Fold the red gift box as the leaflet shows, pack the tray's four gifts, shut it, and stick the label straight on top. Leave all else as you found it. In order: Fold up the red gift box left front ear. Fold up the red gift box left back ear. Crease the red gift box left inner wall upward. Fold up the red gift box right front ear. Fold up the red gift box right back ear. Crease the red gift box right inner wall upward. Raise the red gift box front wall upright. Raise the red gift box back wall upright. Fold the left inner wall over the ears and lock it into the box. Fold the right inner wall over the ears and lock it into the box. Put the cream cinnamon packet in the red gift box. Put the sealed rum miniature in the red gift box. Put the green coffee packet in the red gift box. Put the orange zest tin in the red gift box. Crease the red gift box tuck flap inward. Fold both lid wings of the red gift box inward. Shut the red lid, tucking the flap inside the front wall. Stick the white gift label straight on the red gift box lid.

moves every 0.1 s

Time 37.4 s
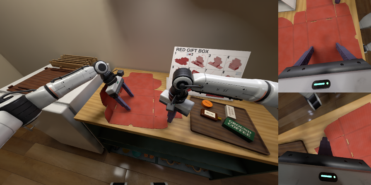C543 R543613314506600499427505568000e608545286 L489613346550586493487500401099e408560292 E500543

R494497502
hold
hold
R492495502
R491490501
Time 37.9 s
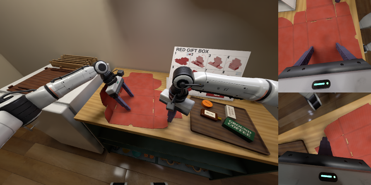C543 R542612314507600499427505568000e607544286 L489613346550586493486500401099e408560292 E500543

R489486502e497491503
R488485502
R485484503
R482484503500500503500
R476484504501500505500
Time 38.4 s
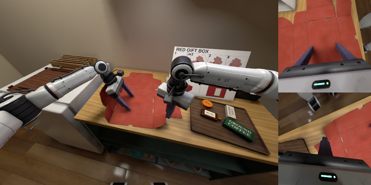C543 R538603314506600499427505568000e604539289 L489613346550586493486500401099e408560292 E500543

R471488504501500506500
R465496505501500510500
R464501506501500512500
R464508506502500514500
R466515506502500514500
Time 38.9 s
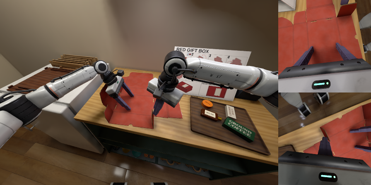C543 R520601317488599502427490568000e599541292 L489613346550586493486500401099e409560292 E500543

R472520504501500513500
R479522504501500512500
R486519503501500509500
R493512502501500505500
R500495501500500498500
